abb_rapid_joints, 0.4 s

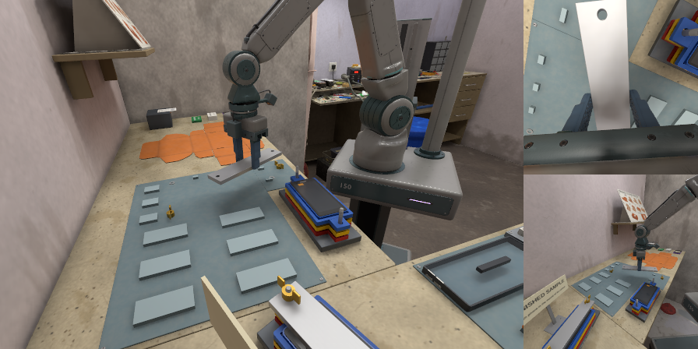R joints 47 16 5 116 -2 48 -25, 375 -289 93, 0 0 -100, 27 96 0, 50. Torso joints 419. Base. Camera 879 37 371, -77 -43 -47, -47 88 -4
MoveAbsJ [46.8,15.9,4.9,115.9,-1.8,48.0,-25.5], vmax, fine, tool0;
g_MoveTo 49.7;
Set_torso [419.3];
Set_base [0.0,0.0,0.0];

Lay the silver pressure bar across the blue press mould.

MoveAbsJ [41.0,6.6,14.4,123.7,-2.5,50.0,-46.9], vmax, fine, tool0;
g_MoveTo 29.7;
